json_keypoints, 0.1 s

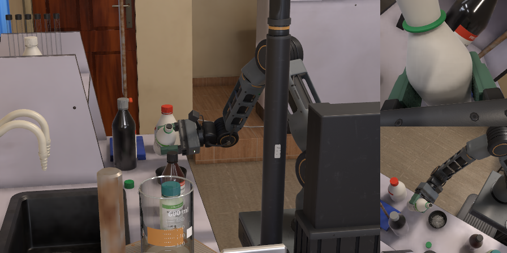R 396 381 88, 3 100 -9, 70 5 71, 57. Camera -1371 528 721, 94 -12 -32, -13 -99 -1
{"arm": {"points": [393.4, 261.3, 99.1, 369.4, 379.0, 61.0, 423.4, 382.6, 115.5]}}

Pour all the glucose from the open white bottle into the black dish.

{"arm": {"points": [399.9, 258.7, 105.1, 371.4, 376.5, 76.1, 431.9, 379.1, 105.0]}}
